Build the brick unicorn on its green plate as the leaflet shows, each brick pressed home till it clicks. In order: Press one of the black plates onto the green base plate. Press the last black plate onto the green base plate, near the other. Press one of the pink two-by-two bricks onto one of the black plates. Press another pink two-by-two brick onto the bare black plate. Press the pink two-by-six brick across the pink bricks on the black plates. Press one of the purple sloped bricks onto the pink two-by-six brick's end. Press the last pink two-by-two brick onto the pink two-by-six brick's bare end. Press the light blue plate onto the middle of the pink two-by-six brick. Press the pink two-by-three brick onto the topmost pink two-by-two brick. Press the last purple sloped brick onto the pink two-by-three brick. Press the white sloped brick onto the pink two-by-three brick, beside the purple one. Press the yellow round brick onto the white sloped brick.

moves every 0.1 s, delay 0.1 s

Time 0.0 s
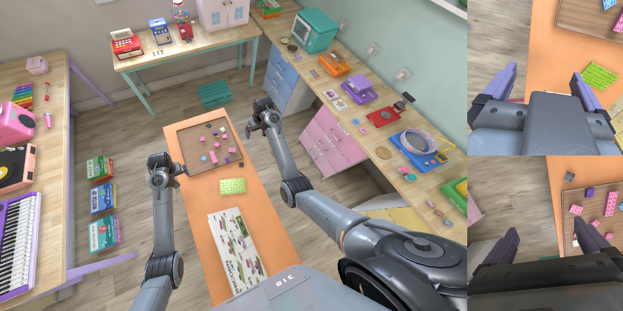C567 R530682361500600500408500461094e554637275 L427695304500600500592500539094e446644215

hold
B500500503
B500498510
B499497519
B499495529
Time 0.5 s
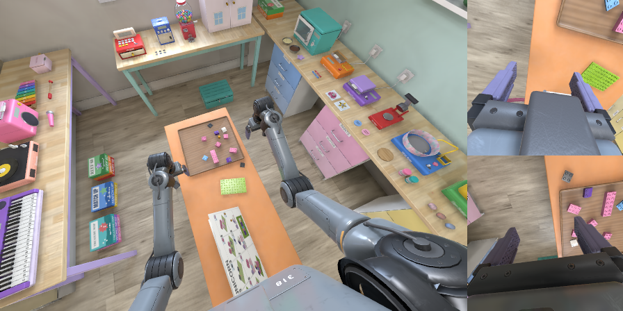C567 R528684362500600500409500460094e554639276 L427697303500600500591500540094e448646214

B499494538
B499493546
B499491554
B498490561
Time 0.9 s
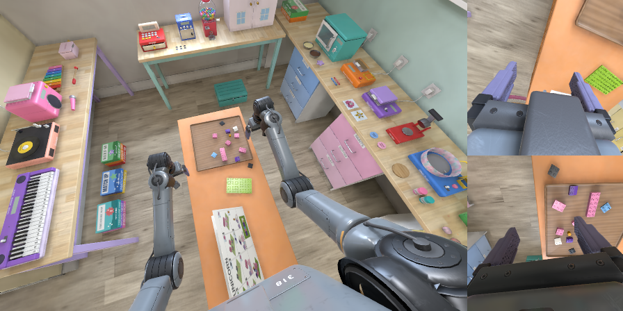C566 R523682363500600500410500455094e552637279 L424695300500600500590500545094e449644213

B498489567
B499489571
B499488574
B498488577
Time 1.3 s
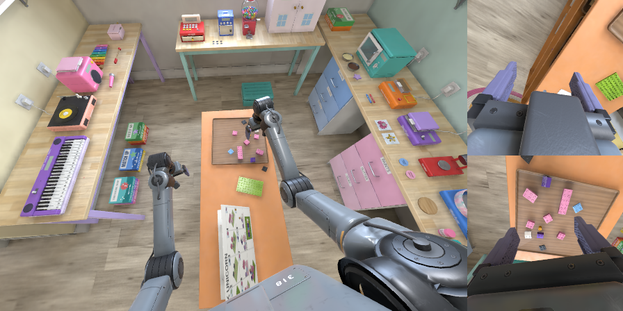C566 R516686365500600500411500455094e546641280 L418699301500600500589500545094e443648213

B498488579
B498487579
B499487578
B499488575
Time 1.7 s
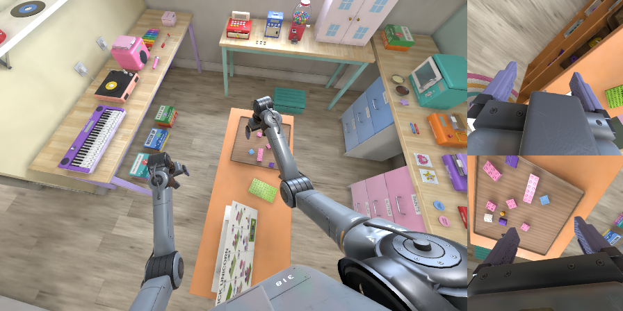C566 R522682364500600500410500456094e551636279 L423694300500600500590500544094e447643213

B498489572
B498489568
B499490562
B499491555
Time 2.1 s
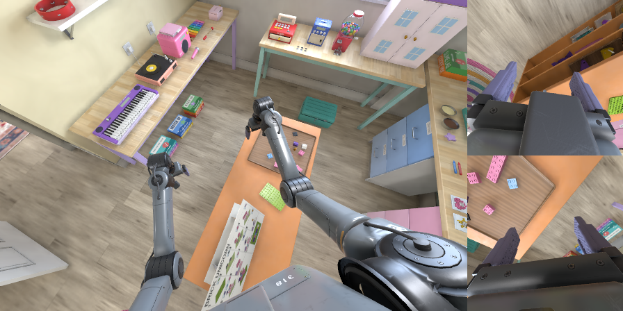C567 R524684365500600500410500457094e552639280 L425697302500600500590500543094e448646215

B499492548
B499494540
B499495531
B499497521
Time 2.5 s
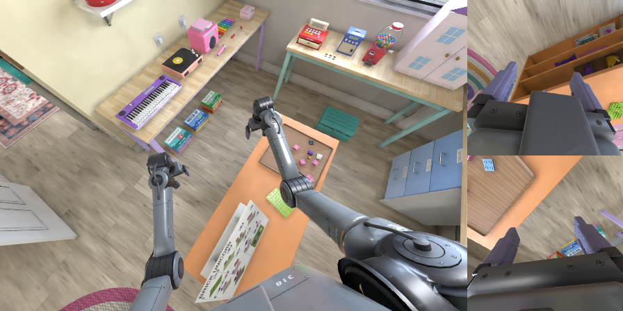C566 R526687366500600500408500460094e552641280 L425699308500600500592500540094e445648219

B499498512
hold
hold
hold
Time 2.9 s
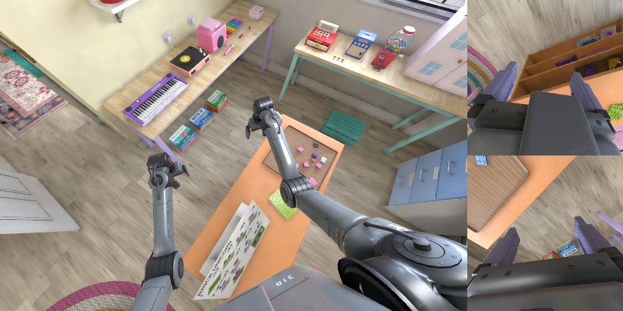C567 R527686358500600500408500460094e551641271 L425699299500600500592500540094e444648211

hold
hold
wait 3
R508504496500499500500
R517508490500498500500e504507490
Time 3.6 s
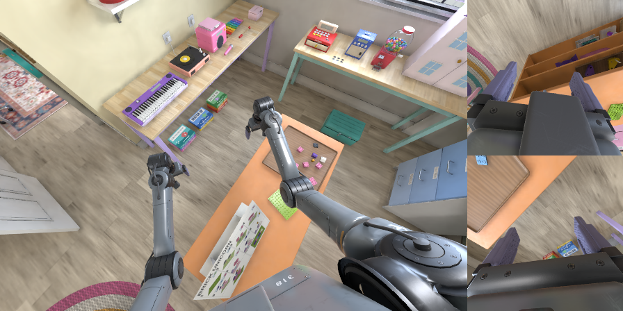C567 R527686357500600500408500460094e552641270 L424699299500600500592500540094e444648211

R527514483500495500500e506510484
R533517479500493500500
R538520476500491500500
R540521476500490500500
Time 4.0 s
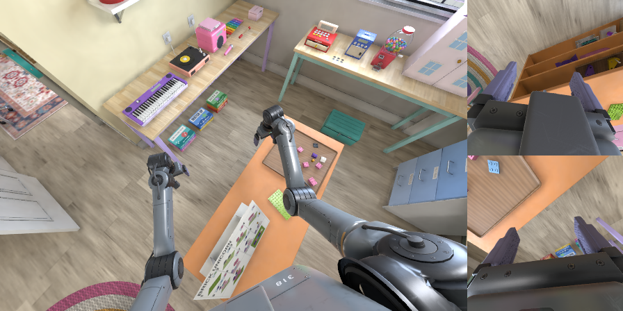C567 R542694348500600500413500451094e556647261 L424699299500600500592500540094e444648211

R540521476500489500500
R540520475500489500500
R541520475499489500500
R541521476499489499500
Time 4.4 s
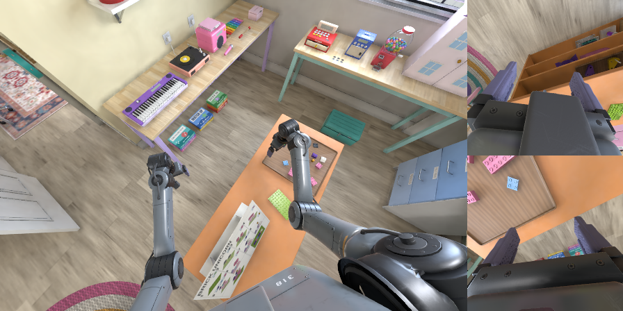C567 R560703338500600500423500437094e560651250 L424699299500600500592500540094e444648211

R541520476500489499500
R541520475500489500500
R540521475500489500500
R540521476500489500500
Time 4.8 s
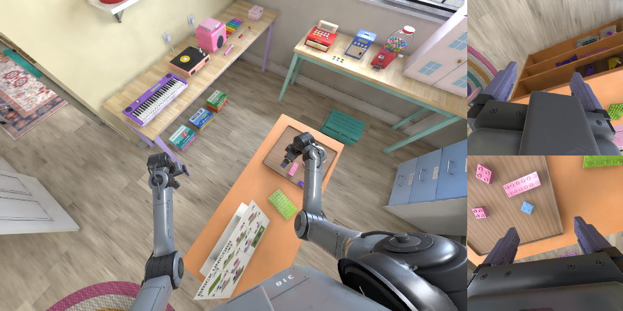C567 R578712327500600500435500424094e566653241 L424699299500600500592500540094e444648211

R541520476500490500500
R541520475500490500500
R540521475500489500500
R540520476500489500500
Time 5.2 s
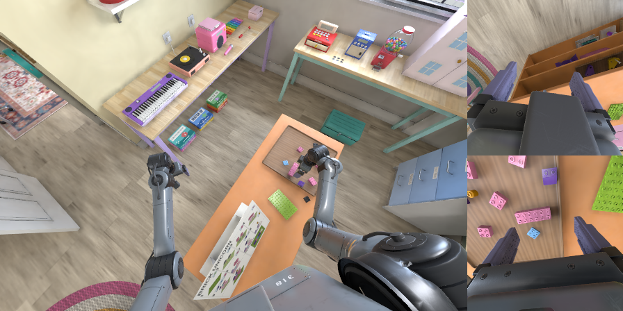C567 R596721316500600500448500414094e574654235 L424699299500600500592500540094e444648211

R537518478500491500500
R532516481500493500500
R523512486500495500500
R515508490500497499500
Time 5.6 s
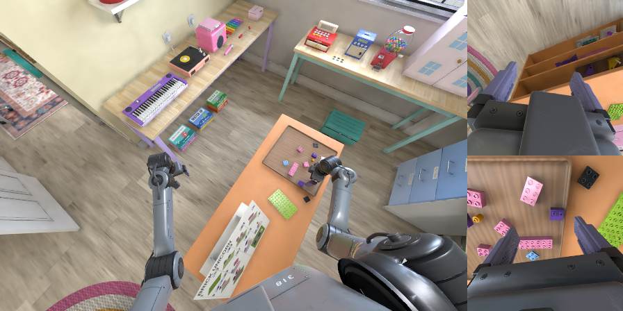C567 R610728308500600500459500409094e583652231 L425699299500600500592500540094e444648211

R508504495
R502501498500499500500
hold
hold
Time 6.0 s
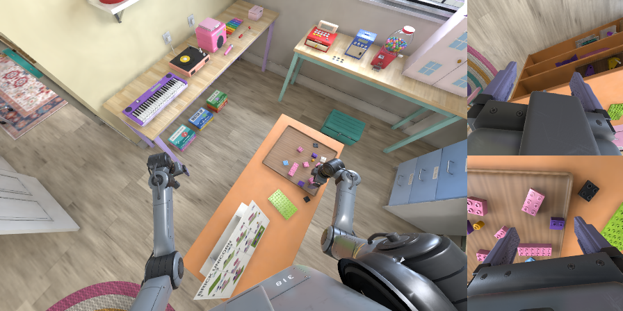C567 R612729306500600500460500408094e585652230 L424699299500600500592500540094e444648211

R499503492500492500460
R497507481500482500460
R496512468500473500460
R495515461500467500460
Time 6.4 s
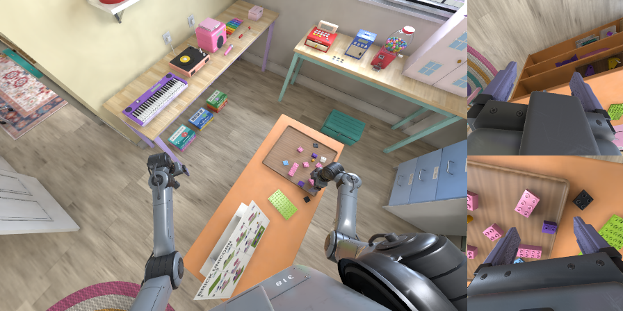C567 R611732298500600500484500401077e589651222 L424699299500600500592500540094e444648211

R495515460500466500467
R495514464500466500500
R497512473500471501500
R498510482500478501500
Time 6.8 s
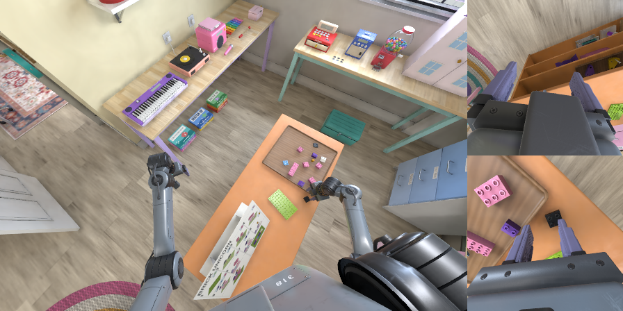C567 R609739283500600500534500406044e601644209 L424699299500600500592500540094e444648211

R499505492500488500500
hold
hold
R500500500
R500502500
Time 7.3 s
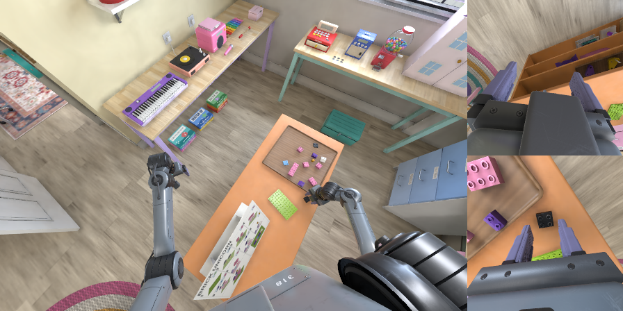C567 R609740281500600500544500410044e604643208 L424699299500600500592500540094e444648211

R500508500
R500514500
R500517500
R500517501e497503505
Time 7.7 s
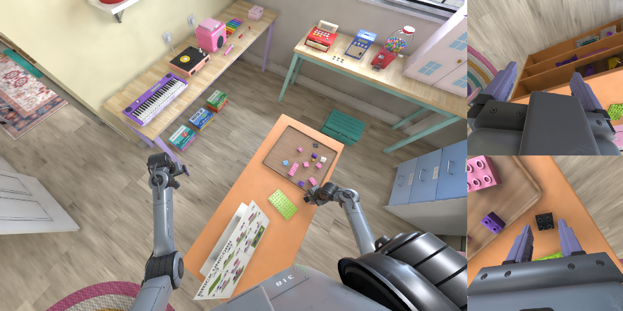C567 R609744280500600500543500410044e604643210 L424699299500600500592500540094e444648211

R499513501
R499508500
hold
hold
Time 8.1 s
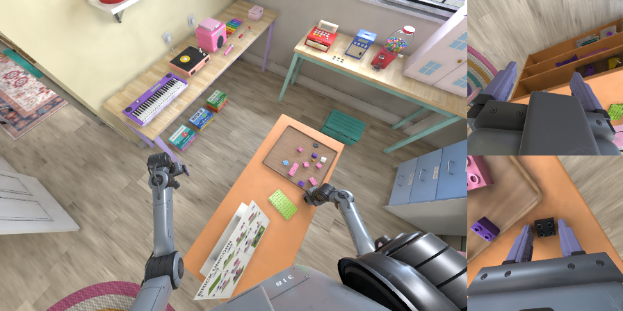C567 R609749281500600500543500410044e603644211 L424699299500600500592500540094e444648211

hold
R500500499500500500460
R500500500500500500460
R500500500500500500460
hold
R500500500500500500460
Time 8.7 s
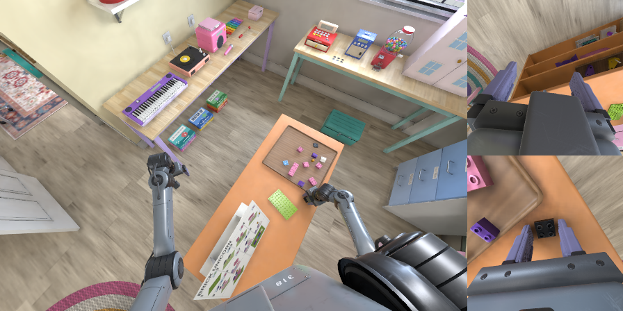C567 R609749281500600500543500410035e603644211 L424699299500600500592500540094e444648211

R500500500500500500490
R500499500500501500490
R498493499500504500490
R494486497500509500500
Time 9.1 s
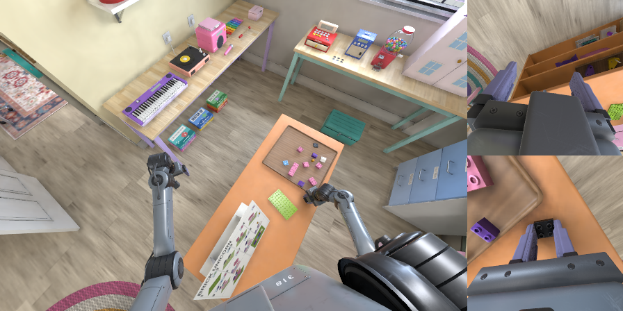C567 R609749281500600500542500409031e603644210 L424699299500600500592500540094e444648211

R484484493500520500500
R473487489500531501500
R464492486500538500500e455508474
R460495484500540500500e452505473
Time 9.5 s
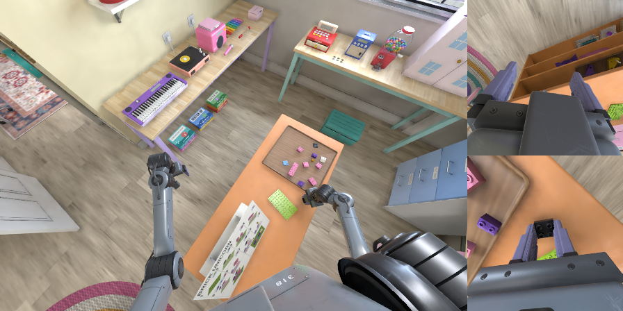C567 R600742277500600500507500400031e589647200 L424699299500600500592500540094e444648211

R458498483500540500500e457500474
R461501484500540500500
R466504486500539500500
R472506489500535500500
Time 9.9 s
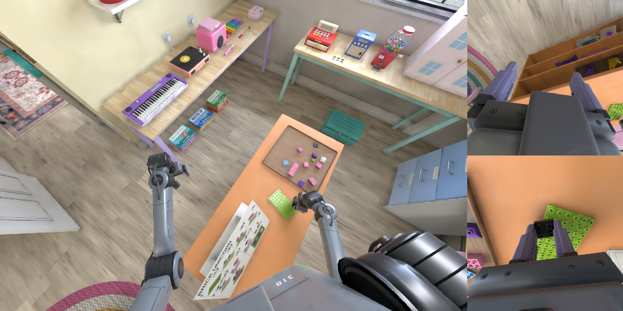C567 R583742270500600500447500415031e572646190 L424699299500600500592500540094e444648211

R482508493500524500500
R492509496500513499500
R498506499
R500502500500501500500
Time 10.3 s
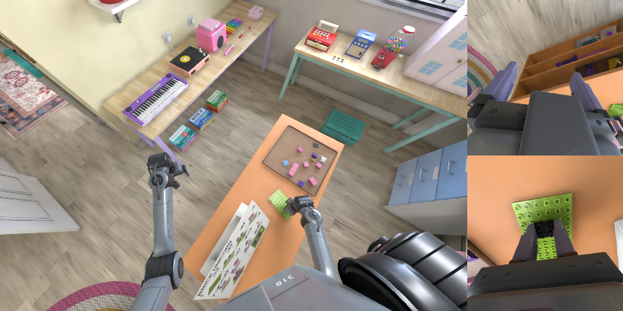C567 R576745267500600500423500436031e569646189 L425699299500600500592500540094e444648211

hold
R500500500
hold
R500501501
R499502501
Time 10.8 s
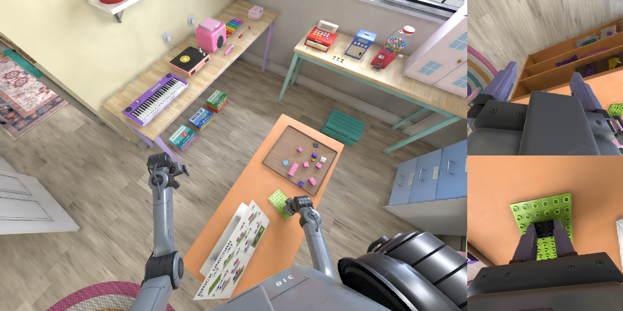C567 R576746267500600500423500436031e569646189 L424699299500600500592500540094e444648211

R499503500
R500504500
R500503500
R500503500
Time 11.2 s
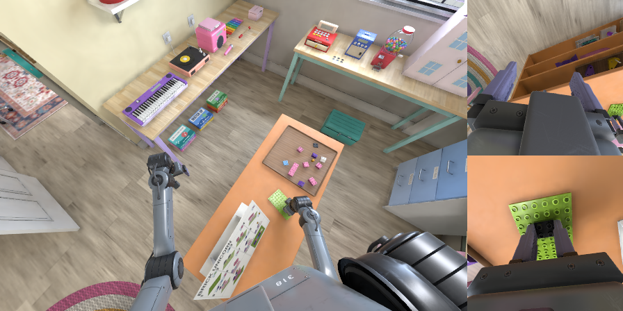C567 R576747267500600500423500436031e569646189 L425699299500600500592500540094e444648211

R500504500
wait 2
R500501500
R500499500
R500498501
hold
R500501501
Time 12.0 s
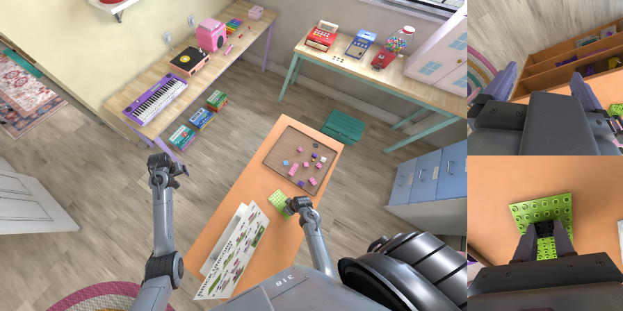C567 R576746267500600500423500436031e569646189 L424699299500600500592500540094e444648211

R501503500
R501503500
R500503500
R500504500
hold
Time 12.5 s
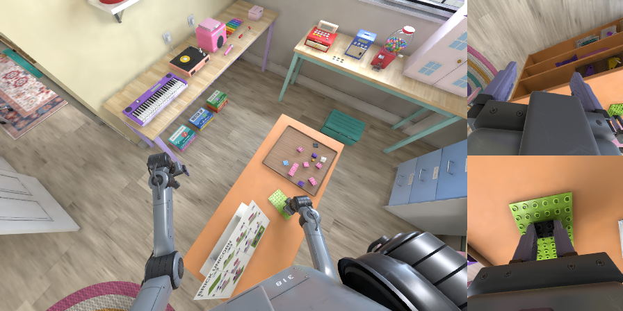C567 R576747267500600500423500436031e569646190 L424699299500600500592500540094e444648211

hold
R500501500
R500499499
R500498499
R501498500
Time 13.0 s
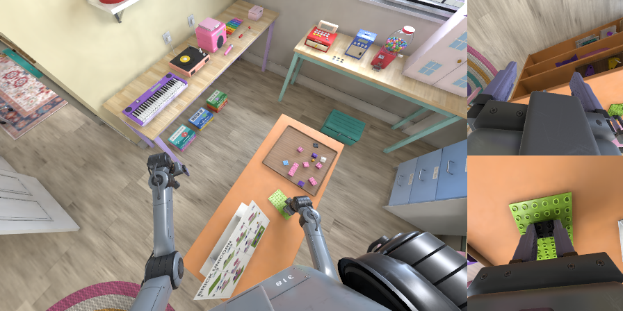C567 R576746267500600500423500436031e569646189 L424699299500600500592500540094e444648211

R501501500
R500503500
R500504500
R500503500
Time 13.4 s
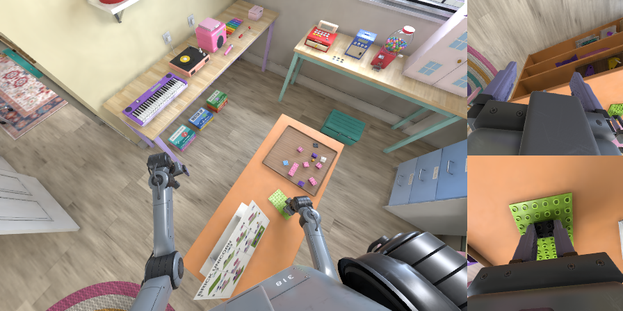C567 R576747267500600500423500436031e569646190 L424699299500600500592500540094e444648211

hold
hold
R500506500
R500510500
R500508500
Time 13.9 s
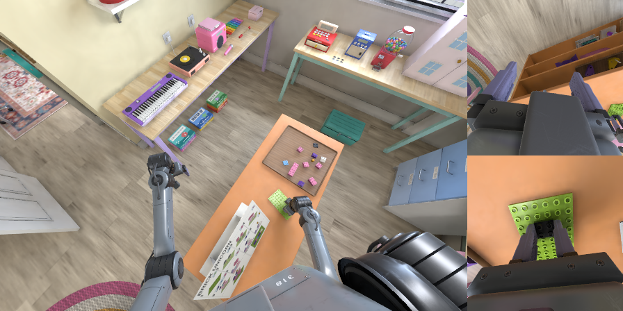C567 R576748267500600500423500436031e569646190 L425699299500600500592500540094e444648211

hold
R500505500
R500502500
hold
hold
R500500500
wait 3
R500500500500500500514
hold
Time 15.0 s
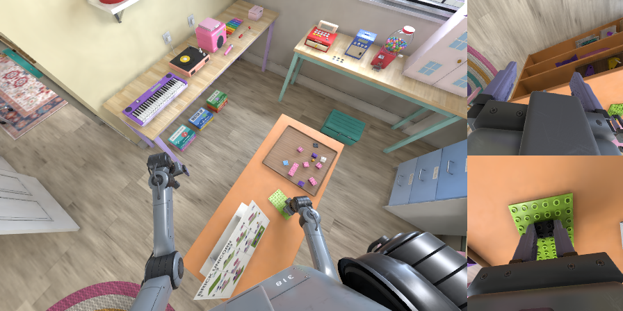C567 R576748267500600500423500436031e569646190 L424699299500600500592500540094e444648211

hold
hold
hold
hold
R500500500
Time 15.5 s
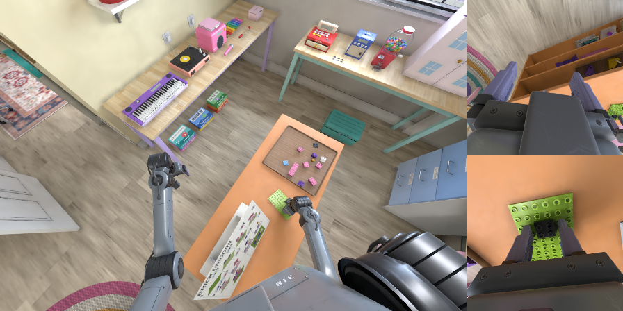C567 R576748267500600500423500436045e569646190 L424699299500600500592500540094e444648211

R501495502
R503488505500501500500
R509485513499505500500
R514484522499509499500
